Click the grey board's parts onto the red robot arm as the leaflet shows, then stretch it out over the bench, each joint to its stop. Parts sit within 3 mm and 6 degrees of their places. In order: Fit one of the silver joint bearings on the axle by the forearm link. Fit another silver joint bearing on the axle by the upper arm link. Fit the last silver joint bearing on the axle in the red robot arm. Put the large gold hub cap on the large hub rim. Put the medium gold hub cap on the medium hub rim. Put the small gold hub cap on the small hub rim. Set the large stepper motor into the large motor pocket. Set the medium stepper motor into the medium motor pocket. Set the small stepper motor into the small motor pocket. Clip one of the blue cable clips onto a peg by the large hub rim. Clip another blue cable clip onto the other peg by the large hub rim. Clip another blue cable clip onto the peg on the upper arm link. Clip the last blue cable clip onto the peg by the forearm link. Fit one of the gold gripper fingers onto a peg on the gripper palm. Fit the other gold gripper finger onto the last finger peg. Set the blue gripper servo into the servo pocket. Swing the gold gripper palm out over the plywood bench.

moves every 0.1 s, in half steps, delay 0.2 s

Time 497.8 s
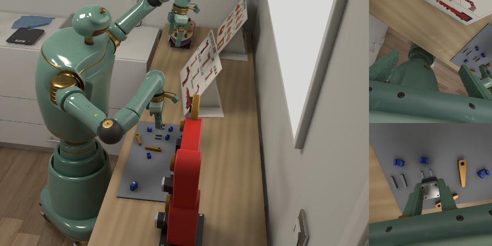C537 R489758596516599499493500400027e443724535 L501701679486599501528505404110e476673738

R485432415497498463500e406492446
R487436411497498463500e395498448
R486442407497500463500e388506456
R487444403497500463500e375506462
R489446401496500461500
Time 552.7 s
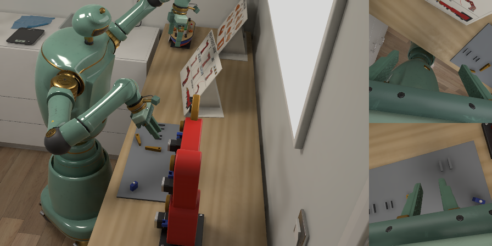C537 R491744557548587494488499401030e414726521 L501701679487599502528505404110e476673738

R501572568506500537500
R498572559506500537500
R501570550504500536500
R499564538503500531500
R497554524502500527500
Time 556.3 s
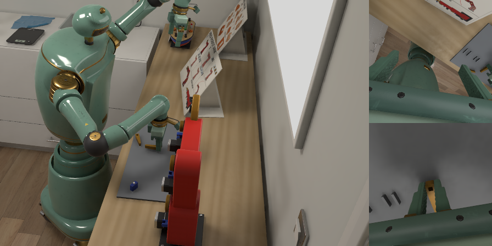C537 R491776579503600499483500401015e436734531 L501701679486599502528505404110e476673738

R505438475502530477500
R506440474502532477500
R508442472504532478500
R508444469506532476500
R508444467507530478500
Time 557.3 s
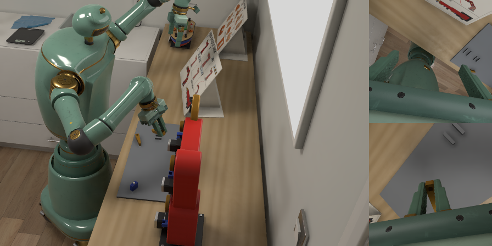C537 R495747565541591495438524425015e423729524 L501701679486599501528505404110e476673738

R509450471514528477500
R509448471514528477500
R508450469516528476500
R508450469517526477500
R509450471517526477500
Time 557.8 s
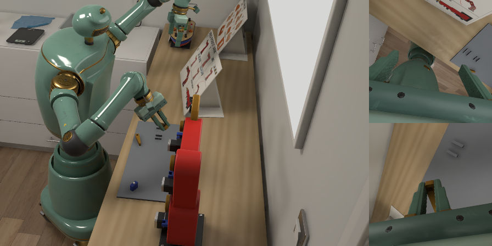C537 R498733557558581493428546448015e419729522 L501701679486599502528505404110e476673738

R509450471519524476500
R509452471520524477500
R509454471522524476500
R509452474522522476500
R509454474523520475500e483498496
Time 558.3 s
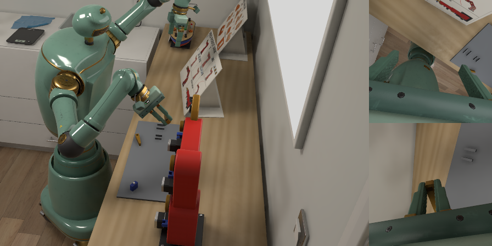C537 R500720549571569492431568474015e417730522 L501701679486599502528505404110e476673738

R508454472523520475500e487498498
R508452472523518475500
R509454474524518476500
R509456474526518475500
R508456472526516475500
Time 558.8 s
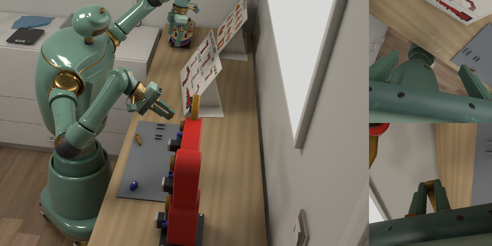C537 R503709541584554491446584502015e415732521 L501701679486599502528505404110e476673738

R506456474526514475500
R508456475526512475500e497508500
R509456477527512474500e497508500
R508456475527512474500
R508456475527510474500
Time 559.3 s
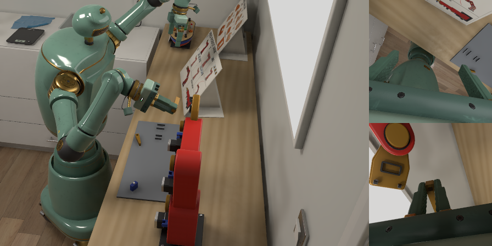C537 R506698534592537490467590529015e415735522 L501701679486599502528505404110e476673738

R508458475527508474500
R509458477529506472500
R509460477529506472500e512512508
R509460477527506474500e509512508
R509464479526504475500
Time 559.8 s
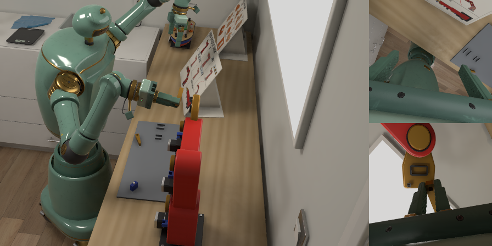C537 R508687528598517490491584554015e420740524 L501701679486599502528505404110e476673738

R510472484521502479500
R511480488515500484500
R505488493509500492500
hold
hold
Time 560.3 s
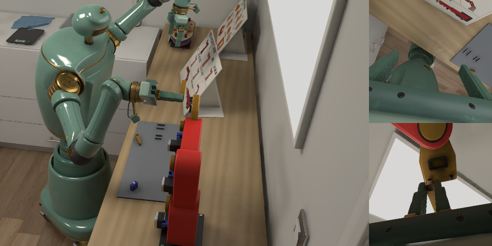C537 R511680524599501489507572569015e425743527 L501701679486599502528505404110e476673738

hold
hold
hold
R505498503500500497500
R511498506
R514500504
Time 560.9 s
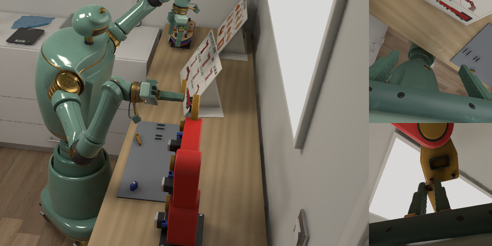C537 R511679523599501489507571570015e425744527 L501701679486599502528505404110e476673738

R513498500
R510498499
R507498499
R506500500
R506500500
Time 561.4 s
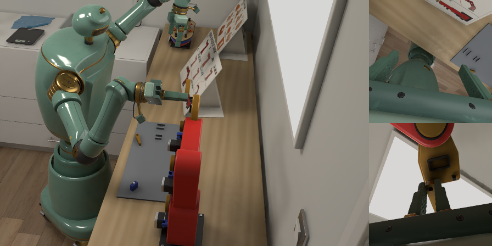C537 R515679524599500489508571570015e427743529 L501701679486599502528505404110e476673738

R506498500
R507498499
R514498498
R520498499
R521498497
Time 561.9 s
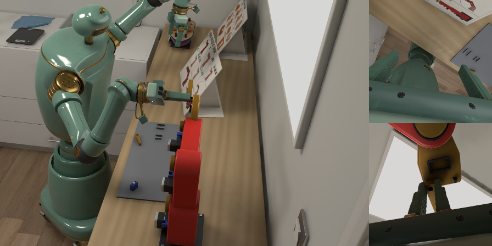C537 R517679523599500489508571570015e429743529 L501701679486599502528505404110e476673738

R527498498
R527500498
hold
R517502498
R506502500
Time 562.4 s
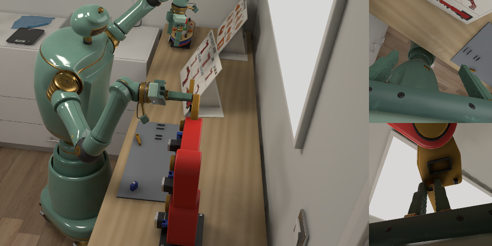C537 R517679523599500489507571570015e430743530 L500701679487599502527505404110e476673738

R500502503
R494502502
R494502502
hold
R494500502
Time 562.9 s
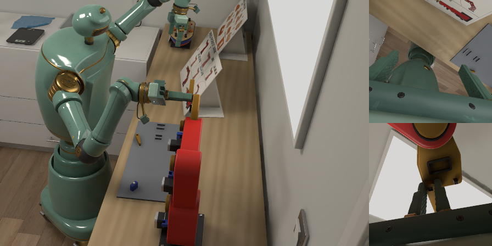C537 R518679524599500489507572569015e429743529 L501701679486599502528505404110e476673738

hold
R494500502501502502515
hold
hold
hold
R496500501
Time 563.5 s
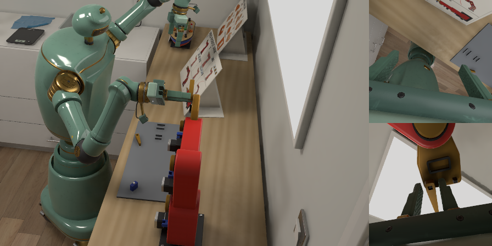C537 R516679524599501488507571570030e429743529 L501701679487599502528505404110e476673738

R477500504498500501500
R456500507497500505500
R439506515493498517500
R434512528488498526500
R439520542483498533500
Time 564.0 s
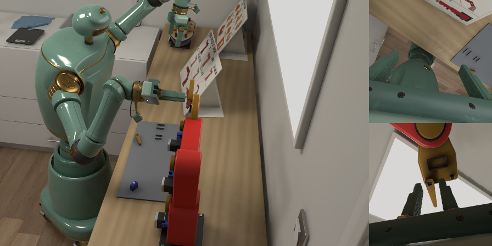C537 R509680525599506488504573568030e423742526 L501701679486599502528505404110e476673738

R446528554482496537500
R454538563483494538500
R462544567484492537500
R469548569484492537500
R475550569484490537500
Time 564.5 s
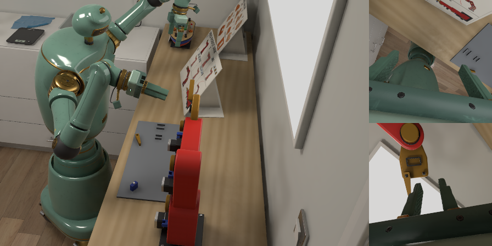C537 R496688539593534489478580556030e412729520 L501701679486599502528505404110e476673738

R477552568484490537500
R479556568484488537500
R479558568486486536500
R481560567486484536500
R481564567488484535500e523472509
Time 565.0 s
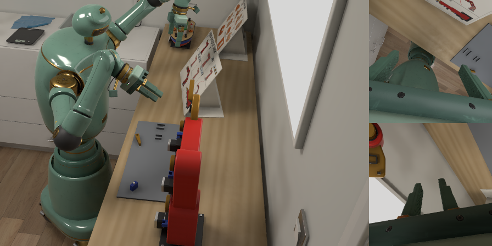C537 R490702557579561490448575542030e416720521 L501701679486599502528505404110e476673738

R481566564488484535500e526472512
R480568562489482533500e525480510
R478568561490480535500e529484512
R477572559490480535500
R477574556492480533500
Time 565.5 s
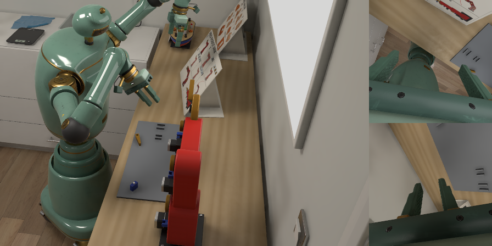C537 R485720573558581493422558524030e423714524 L501701679486599502528505404110e476673738

R476578555493478532500
R472580553493478532500
R471584552493476532500
R471586549495476531500
R470590545498474531500
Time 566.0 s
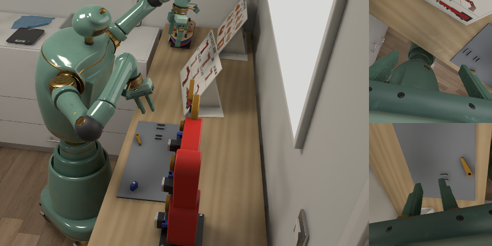C537 R478741588533594495406533503030e434718529 L501701679487599502528505404110e476673738

R467590542499474530500
R465592538501474528500
R465590533499474527500
R470580523501476523500
R476564515502482517500
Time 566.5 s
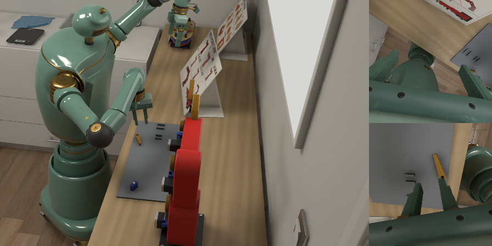C537 R470765598508600498402508480030e440729534 L501701679486599502528505404110e476673738

R485536507502490509500
hold
hold
hold
R501510502500500500494
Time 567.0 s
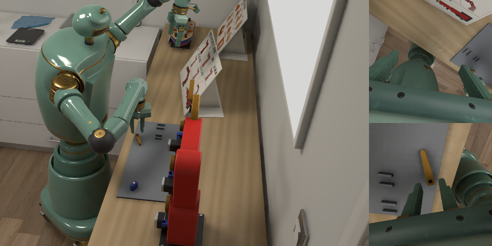C537 R466774600500600500404500472030e440735534 L501701679486599502528505404110e476673738

R501522502498500501500
R498526501
R498524501
R498520501
R500516500
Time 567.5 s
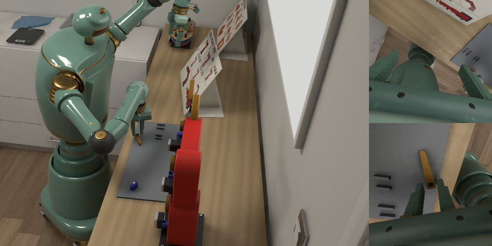C537 R466779600499600499404499472024e440737535 L501701679486599502528505404110e476673738

R500508500
hold
hold
R498498501500500500476
hold
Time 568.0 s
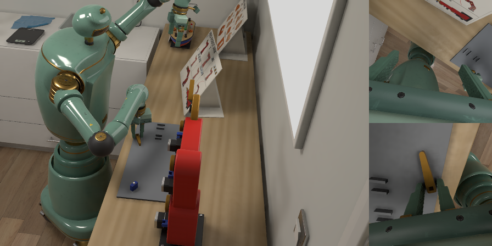C537 R467781600500600499404499472024e440738535 L501701679486599502528505404110e476673738

hold
R499500498
R499496498
R502478499500496497500
R506458495499490496500
R512440487498480491500
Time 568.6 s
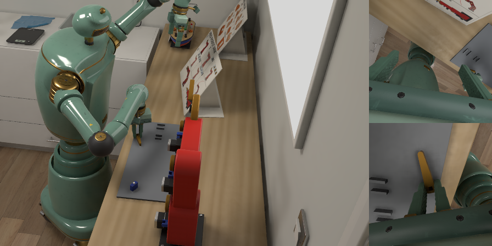C537 R466780600500600499404499471015e440737534 L501701679486599502528505404110e476673738

R520430477497472487500
R523426472496468483500
R526426469494468481500
R527428467493468480500
R525432465492468478500
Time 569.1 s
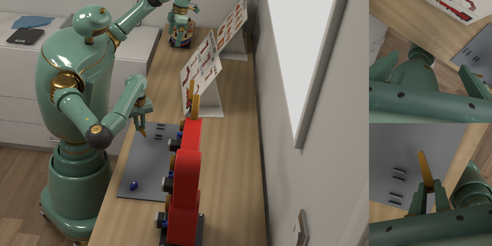C537 R471764595511599498413509451015e437725531 L501701679486599502528505404110e476673738

R524434463489468478500
R524436463489470478500
R524440463488472476500
R523442462486472478500
R521444460485472476500
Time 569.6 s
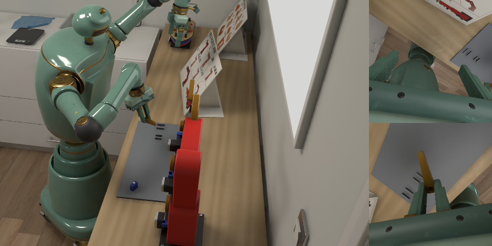C537 R478746586531595496433519428015e428715526 L501701679486599502528505404110e476673738

R523444462485474476500
R521446463482474476500
R520448462482474476500
R520450462482476476500
R521450460479476476500
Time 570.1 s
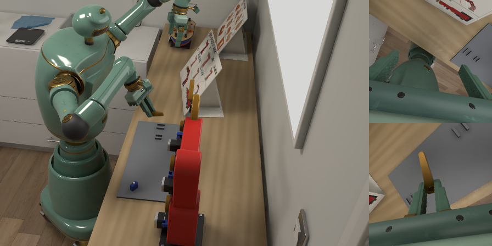C537 R484732576551586493458518411015e418712523 L501701679486599501528505404110e476673738

R521450460479478476500
R519452460479478476500
R519452460476480476500
R519454460476480476500
R519454460475482477500
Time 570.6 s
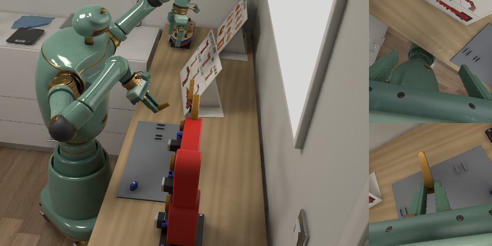C537 R490719565569572492481507402015e409712520 L501701679486599501528505404110e476673738

R519456460475482477500
R519456460473484475500
R519456460473484475500
R519456460472486477500
R519458460472486477500
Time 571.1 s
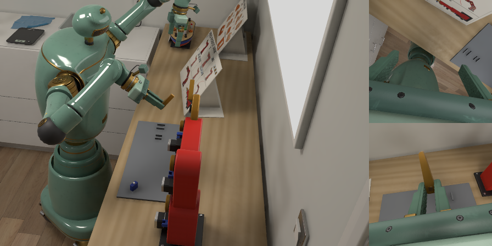C537 R495708554584553490497487401015e401715519 L501701679486599501528505404110e476673738

R519460460471488475500
R519460460471490475500
R520462462469490476500
R521462460469492476500
R523464459469494476500
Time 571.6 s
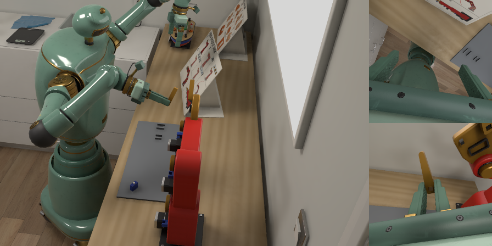C537 R501697544594532489502461408015e395717518 L501701679486599502528505404110e476673738

R524466461470494478500
R527470467470496478500
R529472470472496479500
R529480478474498482500
R524488488481500487500
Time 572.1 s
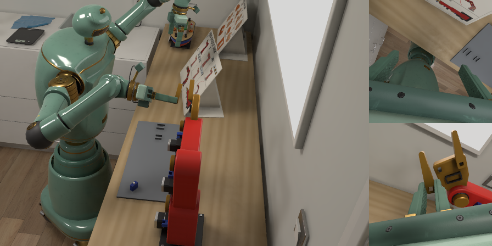C537 R507689534599510489497437422015e394719518 L501701679487599502528505404110e476673738

R513494497491500492500
hold
hold
hold
hold
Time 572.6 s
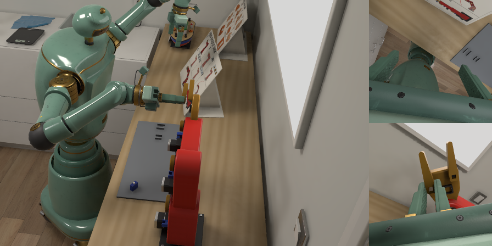C537 R512687531599501489493429430015e395719518 L501701679486599502528505404110e476673738

R507498499499500498500
R514496498496498498500
R516496500
R510498499
R506498500
R506498500
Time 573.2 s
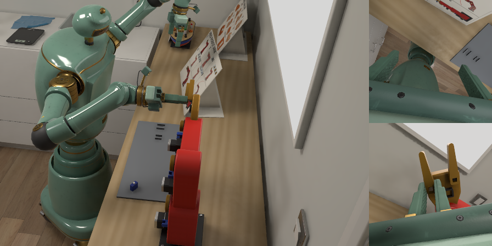C537 R515687531599500490493428431015e398719518 L501701679486599502528505404110e476673738

R507498499
R509498498
R514498498
R520500499
R523500499
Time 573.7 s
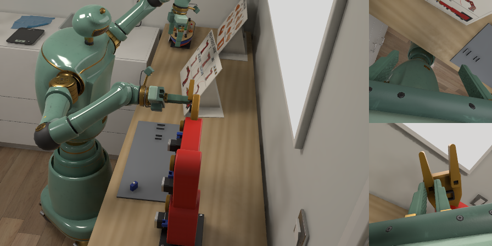C537 R517686531599500490493428431015e400719518 L501701679486599502528505404110e476673738

R526500496
R526500496500502500500
hold
R516502497
R506502498
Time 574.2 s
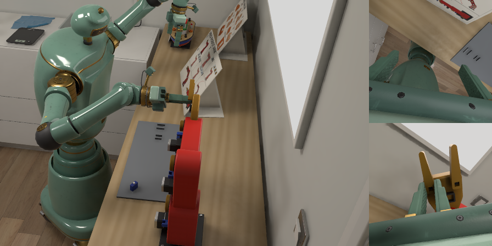C537 R518686531600500490493428431015e402719518 L500701679487599502527505404110e476673737

R497502500
R493502501
R493502504
hold
hold
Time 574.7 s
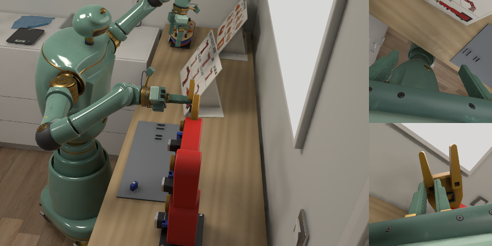C537 R518686531600499490493428431015e400720518 L502701679486599502528505404110e476673738

hold
R491500502501502502529
hold
hold
hold
R497500500
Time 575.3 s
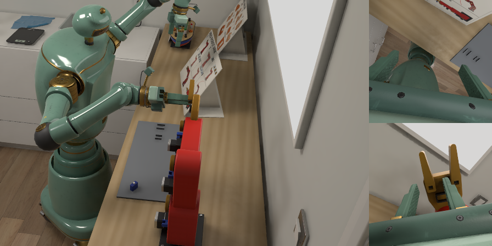C537 R516686531599500490493428431044e400720518 L501701679487599502528505404110e476673738

R481500503501500502500
R461502504504500505500
R454510502510500512500
R459520501520502520500
R465530499525502526500
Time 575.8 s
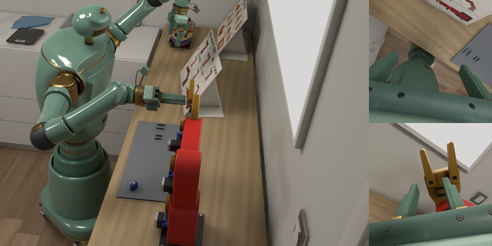C537 R510688531599504489495431428044e394719518 L501701679486599502528505404110e476673738

R466538497528502529500
R466542497528504529500
R468544496526506527500
R469546495525508529500
R471548494525510529500
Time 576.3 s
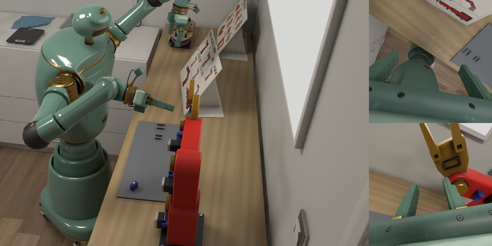C537 R501697531595530490507450414044e390719518 L501701679486599502528505404110e476673738

R471548494526512527500
R471550494526512527500
R471552494525512529500
R471554494525514529500
R471554494524516527500
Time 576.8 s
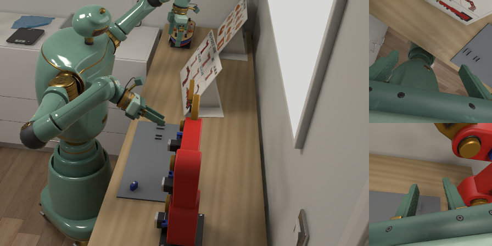C537 R494711529583555491507473404044e388719518 L501701679486599502528505404110e476673738

R471554494522516529500
R471556494522518529500
R472558492521520527500
R472558492519520528500
R472558492519520528500
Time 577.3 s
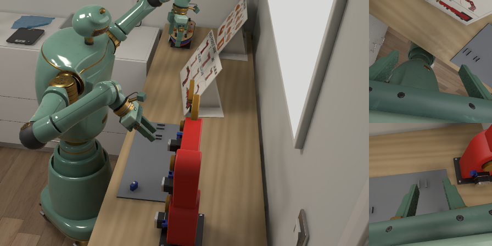C537 R486725527566575493495494400044e388719518 L501701679486599502528505404110e476673738

R472558492516520528500
R472560492516522528500
R474560494515524529500
R475562492514524528500
R475562492512524526500
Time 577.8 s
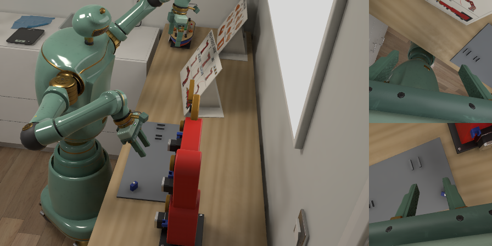C537 R479741525544590495476506403044e389720518 L501701679486599502528505404110e476673738

R475564492512524529500e510500497
R475564492509524529500
R478564496509524529500
R480566496508524530500
R482560494505522527500
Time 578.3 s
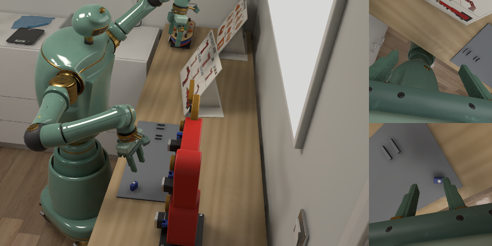C537 R473758523518598498453507412044e392721518 L501701679487599502528505404110e476673738

R487552498504518523500
R490540498503514519500
R494522500502508511500
R497506500
hold
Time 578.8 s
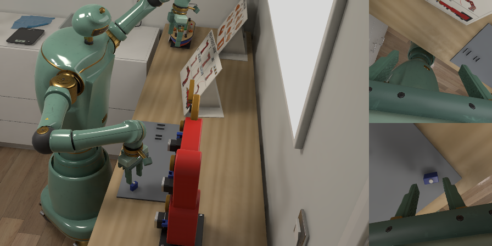C537 R470770522499600500440499420044e398724518 L501701679486599502528505404110e476673738

hold
hold
R501512502499500498494
R500524503497502500500
R498530501
R498528501
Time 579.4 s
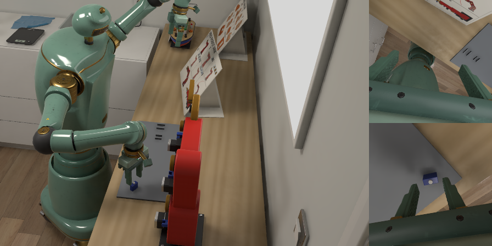C537 R470772522499600499440499420038e398724518 L501701679486599502528505404110e476673738

R498524501
R498518501
R500510500
hold
hold
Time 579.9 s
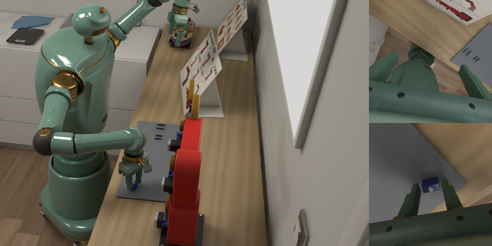C537 R470779523499600499439498420038e398725518 L501701679486599502528505404110e476673738

hold
R498498501502500499462
hold
R498500501500500500500
hold
R500488500499498498500
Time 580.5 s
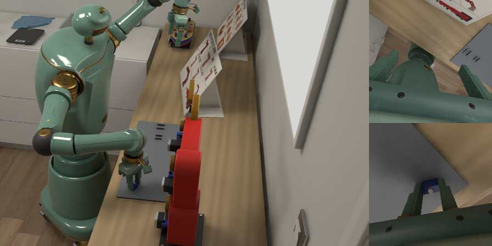C537 R470779523500600499439499420029e397725518 L501701679486599502528505404110e476673738

R502470499499494493500
R504450499497490487500
R508436501496484480500
R513428502495478476500
R514426501492476472500
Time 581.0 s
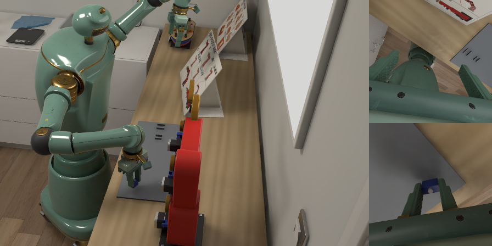C537 R471772522506600497444501417029e394724518 L501701679486599502528505404110e476673738

R518424503491474471500
R520424501489474472500
R523424502488474474500
R523426502488476474500
R524428503485476473500
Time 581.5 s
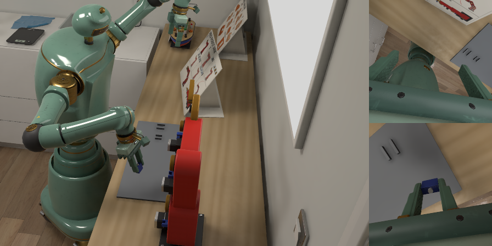C537 R475752523531595494465506407029e389721518 L501701679486599502528505404110e476673738

R524428503485476473500
R525428502482476473500
R525430502482478473500
R525432502481478474500
R525434502481478474500
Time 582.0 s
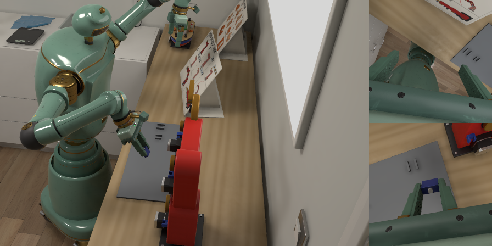C537 R482734523554584491487498401029e388719518 L501701679486599502528505404110e476673738

R525436502478480474500
R525436502478482474500
R527436501476482473500
R526438499476482473500
R526438499475484474500
